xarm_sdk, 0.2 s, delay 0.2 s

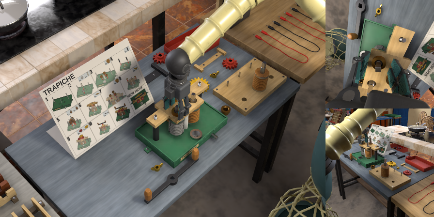R 665 227 159, 0 1 -100, 99 -14 0, 60. Base. Camera 43 1128 1407, 40 -52 -75, -80 -60 0
arm.set_servo_cartesian([664.7, 227.5, 159.5, 179.9, -0.4, 82.0])
arm.set_gripper_position(456)
base.move(0.0, 0.0, 0.0)

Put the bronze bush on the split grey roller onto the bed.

arm.set_servo_cartesian([664.3, 227.6, 158.6, 180.0, -0.4, 82.0])
arm.set_gripper_position(0)
